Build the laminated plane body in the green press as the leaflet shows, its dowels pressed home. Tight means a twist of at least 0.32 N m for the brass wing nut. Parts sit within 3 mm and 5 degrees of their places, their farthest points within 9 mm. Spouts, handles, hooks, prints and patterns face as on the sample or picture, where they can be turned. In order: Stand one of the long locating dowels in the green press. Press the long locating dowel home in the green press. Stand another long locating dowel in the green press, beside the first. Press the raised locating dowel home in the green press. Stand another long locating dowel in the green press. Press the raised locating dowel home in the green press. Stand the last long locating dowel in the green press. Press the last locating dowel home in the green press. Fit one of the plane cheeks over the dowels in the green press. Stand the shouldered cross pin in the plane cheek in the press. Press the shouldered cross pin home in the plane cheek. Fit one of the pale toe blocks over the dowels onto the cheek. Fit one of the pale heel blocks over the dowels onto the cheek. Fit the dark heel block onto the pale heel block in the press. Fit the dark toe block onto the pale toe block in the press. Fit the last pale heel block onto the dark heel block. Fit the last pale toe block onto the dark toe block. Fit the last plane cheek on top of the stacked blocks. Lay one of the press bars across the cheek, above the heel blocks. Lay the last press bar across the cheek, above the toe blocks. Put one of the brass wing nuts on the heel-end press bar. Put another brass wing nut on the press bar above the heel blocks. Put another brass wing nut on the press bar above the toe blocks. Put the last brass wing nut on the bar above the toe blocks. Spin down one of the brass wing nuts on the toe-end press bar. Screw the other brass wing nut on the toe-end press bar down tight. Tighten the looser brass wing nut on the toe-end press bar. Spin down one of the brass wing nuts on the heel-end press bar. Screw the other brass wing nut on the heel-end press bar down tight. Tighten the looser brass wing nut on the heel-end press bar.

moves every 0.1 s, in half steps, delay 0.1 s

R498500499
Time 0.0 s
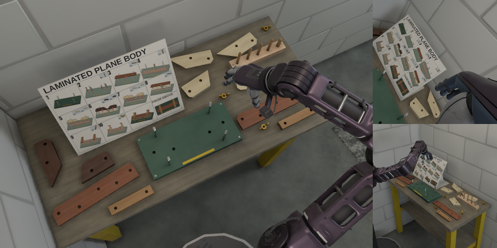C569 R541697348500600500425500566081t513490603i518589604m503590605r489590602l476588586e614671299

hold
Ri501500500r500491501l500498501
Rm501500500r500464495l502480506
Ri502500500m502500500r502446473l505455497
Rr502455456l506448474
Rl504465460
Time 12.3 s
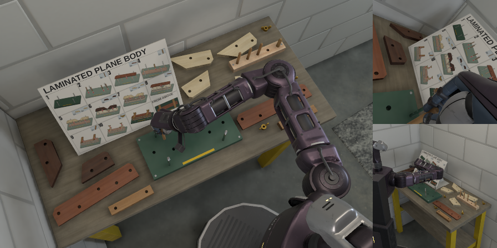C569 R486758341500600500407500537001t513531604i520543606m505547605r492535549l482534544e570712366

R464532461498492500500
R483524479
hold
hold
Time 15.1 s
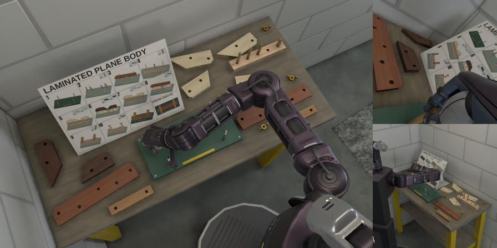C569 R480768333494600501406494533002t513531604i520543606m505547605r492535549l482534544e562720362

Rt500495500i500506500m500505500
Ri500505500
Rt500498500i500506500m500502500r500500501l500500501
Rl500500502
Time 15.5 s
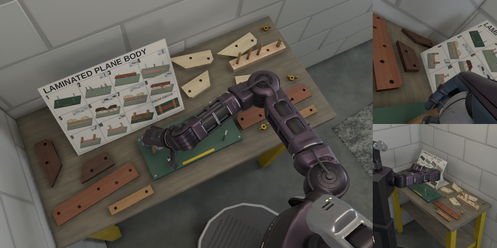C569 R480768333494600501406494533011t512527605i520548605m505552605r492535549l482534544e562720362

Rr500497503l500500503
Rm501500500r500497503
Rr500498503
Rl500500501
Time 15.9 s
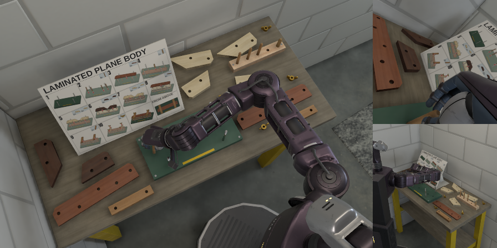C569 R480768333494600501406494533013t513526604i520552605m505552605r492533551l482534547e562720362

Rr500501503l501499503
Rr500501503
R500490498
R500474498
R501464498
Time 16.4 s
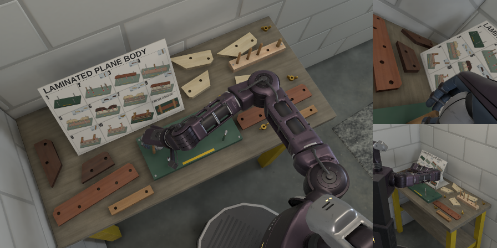C569 R480767333494600501406494533013t513526604i520552605m506552605r492533555l482533550e562720362

R501464496
R506474499500500502500
R516490500503500505500
R526500504506500509500
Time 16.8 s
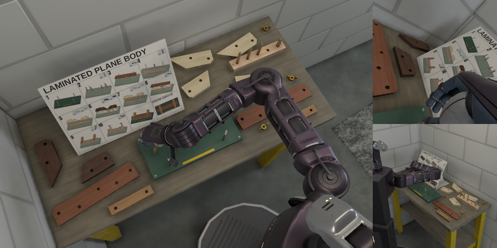C569 R480761333493600502406493533013t513526604i520552605m506552605r492533555l482533550e562717363

R528504504506500509500
R519506502504500507500
R508512498e511500504
R500516498
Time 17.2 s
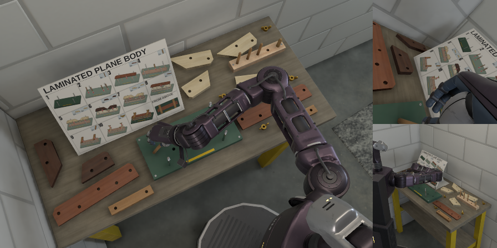C569 R485762335488599505406487533013t513526604i520552605m506552605r492533555l482533550e567718365

R491514498
R491518498
R496520499
R500524500
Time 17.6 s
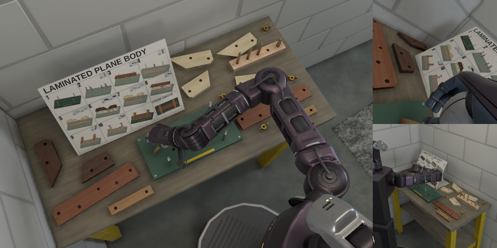C569 R484766335488599505406487533013t513526604i520552605m506552605r492533555l482533550e567719364

R502524500
R501518498
hold
hold
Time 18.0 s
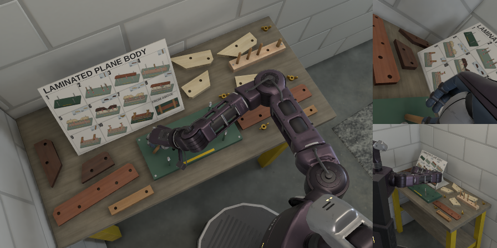C569 R484770335488599505406487533013t513526604i520552605m506552605r492533555l482533550e567722364

R500500498
hold
R500496498
R501478498
R501458498
R501438498498502500500
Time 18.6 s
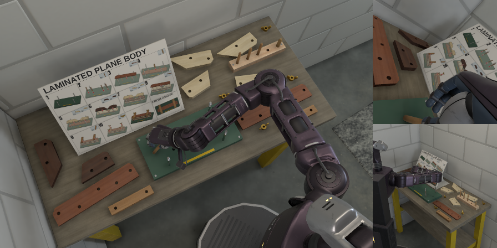C569 R484768335488599505406487533013t513526604i520552605m506552605r492533555l482533550e567721364

R504434499495506503500t500499500i500501500m500501500
R509454504488516509500
R516486507482524512500t500498500i500502500m500502500
R516502509480528513500i500502500
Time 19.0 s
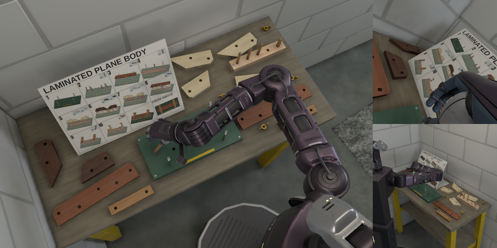C569 R485757335484599500410485540015t512526604i520553605m506553605r492533555l482533550e568717365

R516506509478528513500t500498500i500503500m500502500e528512506
R516506507479530515500i500502500e528510506
R518506506479530515500t500498500i500502500m500502500
R518506506479528515500
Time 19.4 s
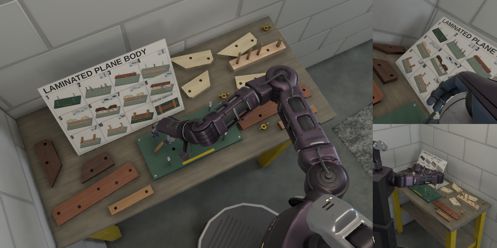C569 R488759337473596490422484560019t512524604i520555605m506555605r492533555l482533550e574720366

R516510509481526515500
R514514505484522512500
R509516502490516509500
R504510501495510505500
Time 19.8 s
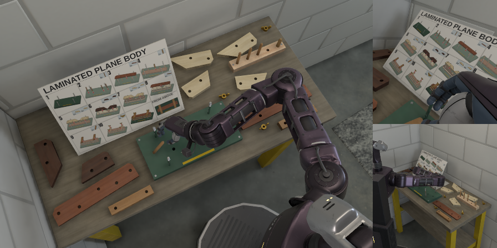C569 R491761339462591483435486575021t512522604i520556605m506556605r492533555l482533550e579723366

hold
R501500498
hold
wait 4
R495512495
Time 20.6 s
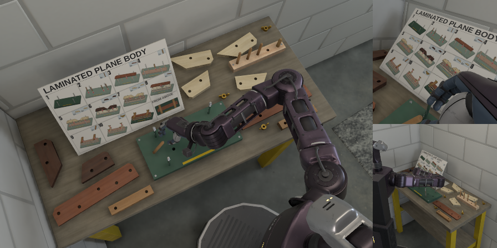C569 R491762339460590483437486577021t512522604i520556605m506556605r492533555l482533550e580725366

R490524492
R486532491
R486530493
R488526493
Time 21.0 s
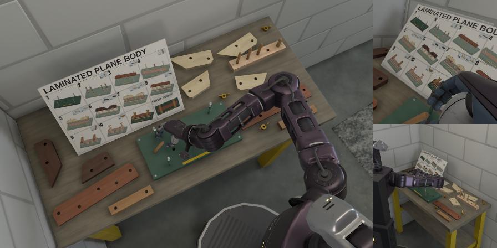C569 R489767338460590483437486577021t512522604i520556605m506556605r492533555l482533550e578727365

R490520494
R494514493
hold
hold
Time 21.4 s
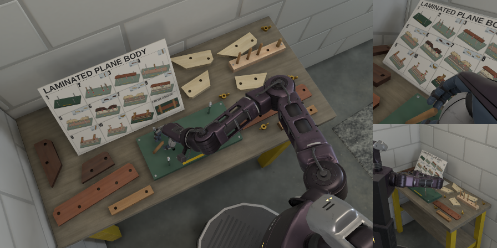C569 R487771337460590483437486577021t512522604i520556605m506556605r492533555l482533550e576730364

Rt500506500i500495500m500495500
hold
Ri500495500m500494500
Rt500505500i500494500m500494500
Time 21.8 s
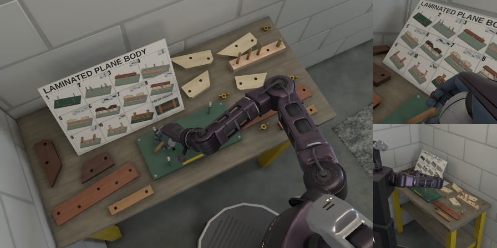C569 R487771337460590483437486577013t512527605i520552605m506552606r492533555l482533550e576730364

Rt500505500i500494500m500494500
Ri500494500m500494500
Rt500502500i500494500m500494500
Rt501504499i499498499m499498499
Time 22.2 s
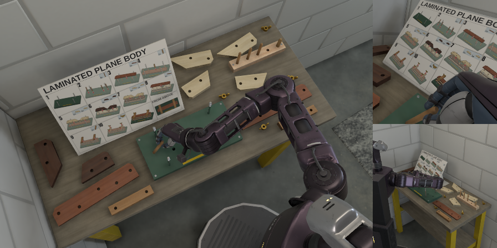C569 R487771337460590483437486577004t512530605i520547606m506546606r492533555l482533550e576730364

Rt501510497i499497498m499497498r500500498l500500498
Rt501509497m499499498
Rt501510497i499495498m500496498r500500497l500500498
Rm500495498l500500498
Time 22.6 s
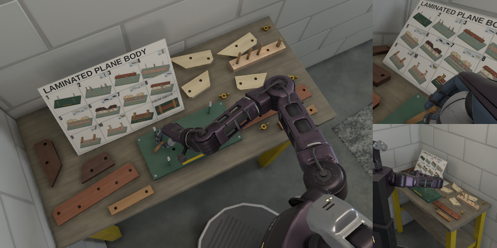C569 R487771337460590483437486577002t513532604i520547606m505546606r492533554l482533549e576730364

Ri498493498r500500498l500500498
hold
Rr500500498l500500498
Ri499494498
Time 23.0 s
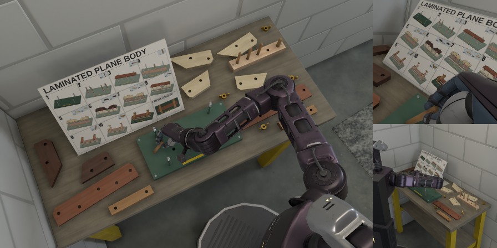C569 R487771337460590483437486577002t513531605i520546606m505545605r492533552l482533547e576730364

R502494500r500501498l500501498
R506486501
R502482500503500495500
R493484496507500484500
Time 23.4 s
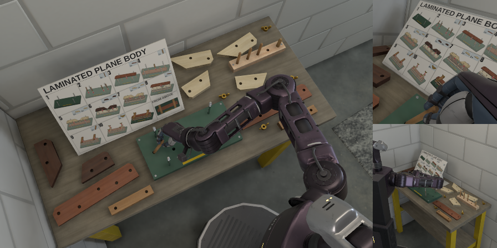C569 R488769338460590484437486577001t513531605i521546606m505545605r492534550l482534545e577730364

R481486488511498475500t500509497r499501499l500500499e443468495
R472486484513498468500e422448490
R468488485514500464500e412430484
R470488484516500461500e408412474
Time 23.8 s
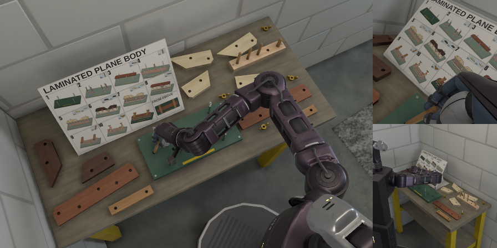C569 R484767336477597490435492575001t512532605i521546606m505545605r491535549l482534544e567724363

R474488487515500466500e417410468
R479488490513500474500e436428472
R488492493507500484500
Re483480488
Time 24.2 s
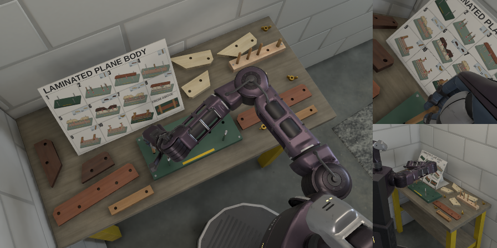C569 R480765334498600499434499575001t512532605i521546606m505545605r491535549l482534544e550707358

R500496498501500498500
hold
hold
hold
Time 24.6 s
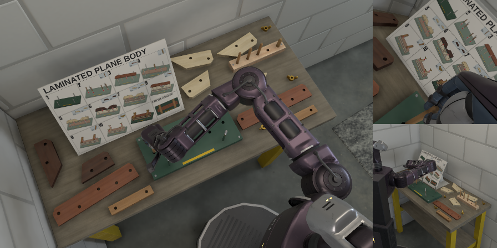C569 R479764334501600500434500575001t512532605i521546606m505545605r491535549l482534544e548705356

hold
R499510496e500498500
R497518497e495498497
R497518497
R500512498
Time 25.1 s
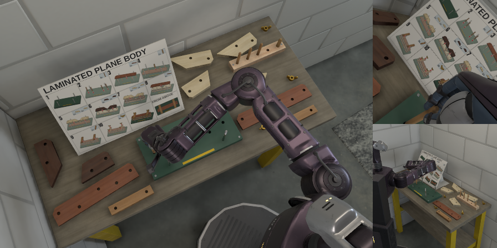C569 R479766334501600500434500575001t512532605i521546606m505545605r491535549l482534544e548705356

R501508498e500490498
Rt501509498i498493498m500497499
hold
hold
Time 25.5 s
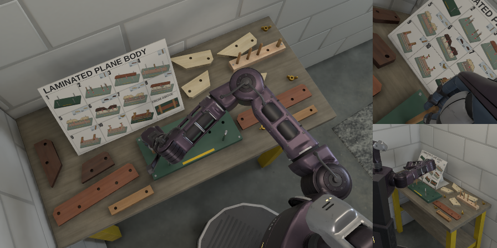C569 R479768334501600500434500575001t512532605i521546606m505545606r491535549l482534544e547704355

Rt501509497i498495498m500495498
R501498496500500502500
R505498495503500505500e502494501
R506500492504500507500e502490501
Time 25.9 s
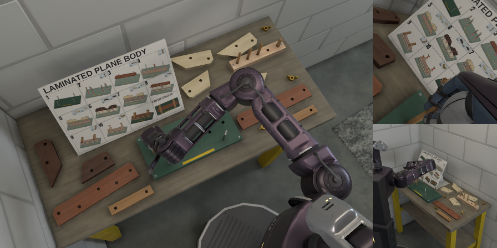C569 R479768334500600500434500575001t512532605i520546606m505545606r491535549l482534544e547704355

R504504493504500507500e495490495
R503506495t501507498i499495498m500497498l500500501e495492495
Rr500500501e500498500
hold
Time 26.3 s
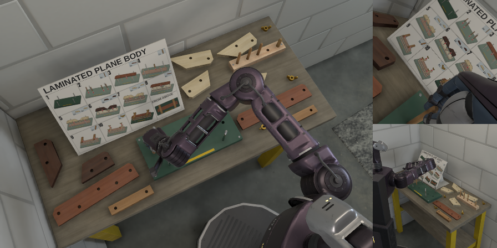C569 R480769333496600503434495575002t512531605i520546606m505545606r491535549l482534544e547702355

Rt501509497m499496498
Rr500500499
Rt501507498i499496499m500497499
Rt500502500i500499500m500499500r500500499
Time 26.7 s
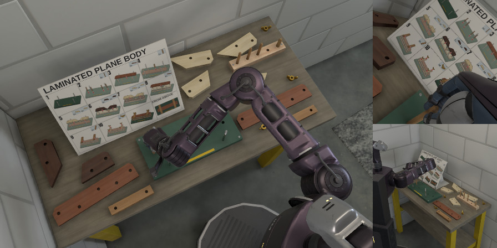C569 R480769333496600502434495575001t512532605i521546606m505545605r491535549l481534545e547702355

Rt500498500i500501500m501501500r500500501
Rt500496500i500503500m500503500r500500501
Rt500494500i500505500m500506500
Rt500494500i499506499m500508500r500500502l501499502
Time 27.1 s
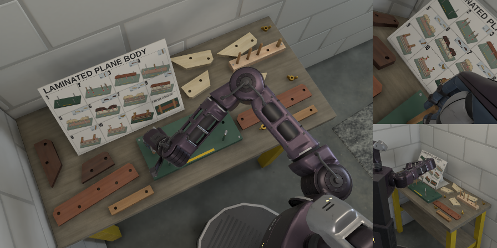C569 R480769333496600502434496575005t512530605i521548606m505546605r491535549l481534545e547702355

Rt500497500i499504500m500505500r500500503l501499503
Rt501500500i499502500r500500503l500500503
Rr500500503l500500502
Ri500499500
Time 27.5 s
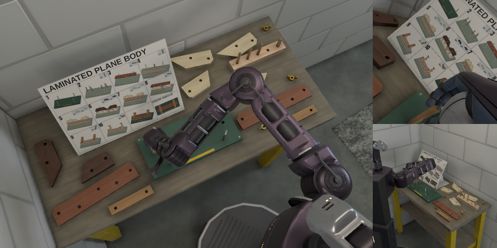C569 R480769333496600502434496575015t512525605i520553606m505553606r491535552l482534547e547702355

Rl500500501
Rr500500501l500500501
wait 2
R501482498r500499501e497476495
R501464498l501500501e499458494
R499456496e498446490
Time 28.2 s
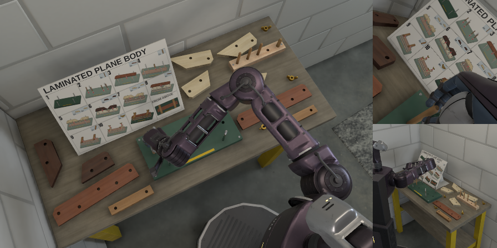C569 R480768333496600502434496575014t513526605i520552606m505553606r491535555l481534549e547700355

R501464496502500500500e500452492
R509482494507500503500l500499500e495466489
R516496490510502506500l500499500e496480493
R518504490510502508500e494488493
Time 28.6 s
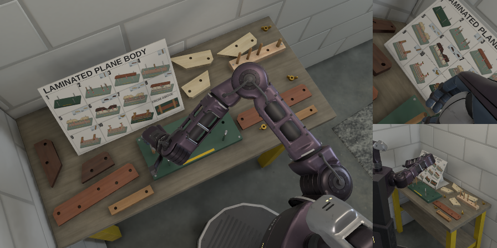C569 R481762333495600505434492575014t513526605i520552606m505553606r491534555l482533550e546690353

R514504491508500506500e494490493
R511504493
hold
hold
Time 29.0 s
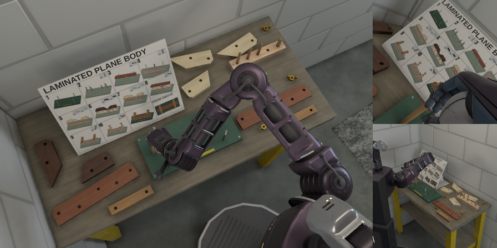C569 R483763332491599509435487575014t513526605i520552606m505553606r491534555l482533550e545689352

R500498498
hold
R499500496
R501506496
R501512498
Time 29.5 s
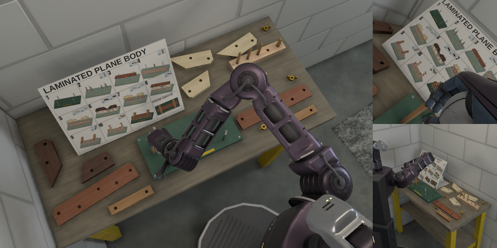C569 R483763332491599509435487575014t513526605i520552606m505553606r491534555l482533550e545689352

R500516500
R500522502
R502530501i500501500
R502528501
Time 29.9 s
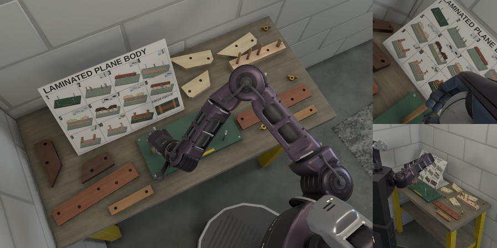C569 R483765332490599510435486575013t513526605i520551605m505553606r491534555l482533550e545691352

R504534499i500502500
R502534500
R502532500
Ri500503502
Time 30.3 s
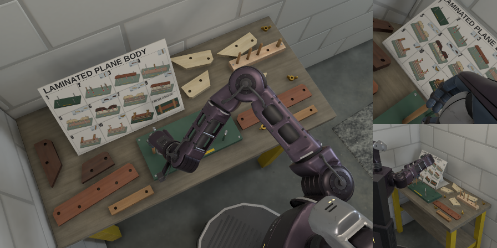C569 R483767332489599510435485575013t513526605i520550604m505553606r491534555l482533550e544693352

hold
R502526500i500504503
R502524500i501504502
R502506500e497492495
R505490503i501505502
R523478528499504496500
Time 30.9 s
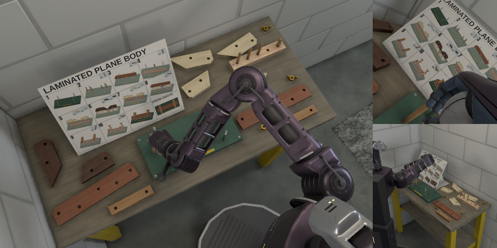C569 R483767332489599510435486575014t513526605i520553605m505553606r491534555l482533550e545693352

R547468553500508498500t500499499i500502500m500501499
R570472570498512499500i500499499m500501500e580480543
R575480575497512497500t500498500m500502500e590482543
R576484579497512497500e598492541
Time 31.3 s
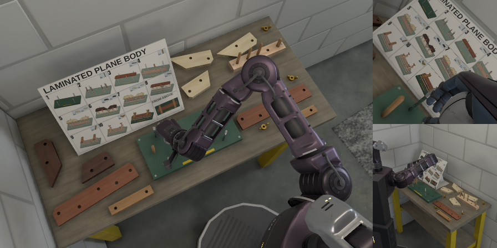C569 R491762342491599509438488578016t513526604i520555606m505553605r491534555l482533550e555689358

R574484579497512497500t500498500i500501500m500502500e605498537
R574484579498512499500e605504529
R576484579500512498500t500498500e608508522
R576484579500512498500m500501500e608524516
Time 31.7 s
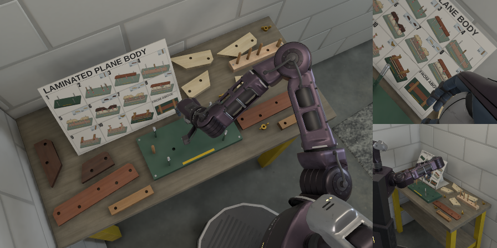C569 R507759358494600507445491583019t513524604i520555606m505555605r491534555l482533550e576688366

R574486579498514499500i500501500m500501500e611540511
R574492579497514497500e610554505
R574496581498512499500e606554496
R576500581500512498500e592552489
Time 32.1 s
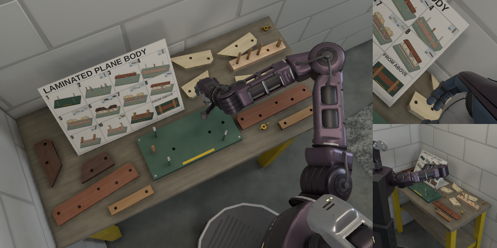C569 R522756375496600506453493588021t513522605i520556606m505556605r491534555l482533550e599695368

R576502581500514498500
R574506579498514499500
R574508579498512499500
R574508581498512499500
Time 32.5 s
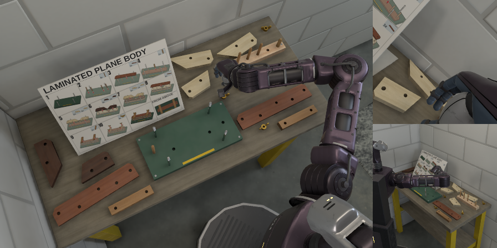C569 R538757392497600504461495592022t513522605i520557606m505556605r491534555l482533550e616704365

R574508581498512499500
R574508581498512499500
R574506581500514498500
R574506581500514498500
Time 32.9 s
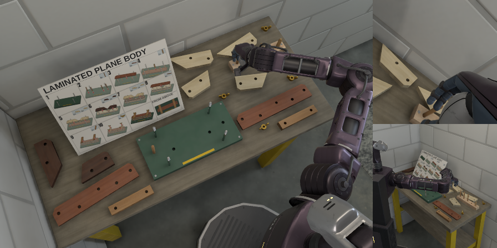C569 R554759409498600502468497595022t513522605i520557606m505556605r491534555l482533550e626709361

R574506579500512498500
R571506574498512499500
R561504566498510500500
R544504549500508500500
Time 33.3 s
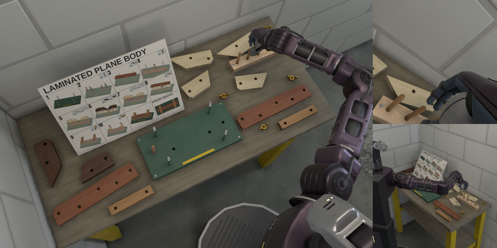C569 R569760425499600500477499597022t513522605i520557606m505556605r491534555l482533550e628710360

R530502532501506498500
R514500515
hold
R500500498500500500500
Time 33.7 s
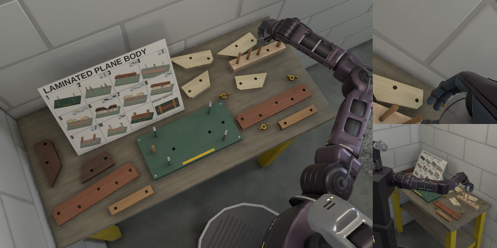C569 R576761433500600500481500598022t513522605i520557606m505556605r491534555l482533550e627709361

hold
hold
R500514498
R500528500
R498536500
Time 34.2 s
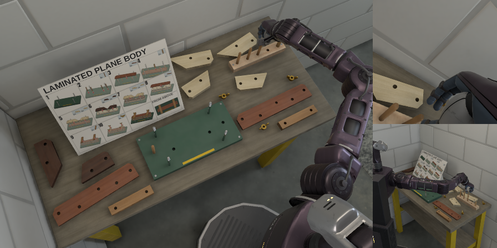C569 R576763434500600500481500598022t513522605i520557606m505556605r491534555l482533550e627709361

R498534499
R500532498
R500524498
R500514498
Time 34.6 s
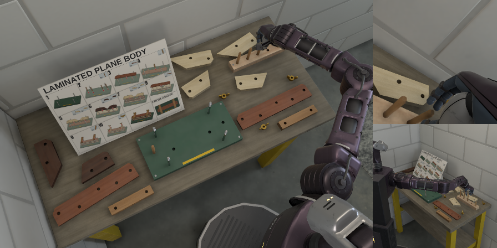C569 R576770434500600500481500598022t513522605i520557606m505556605r491534555l482533550e625709361

hold
hold
Rt500506500i500494500m500495500
hold
Rt500506500i500493500m500495500
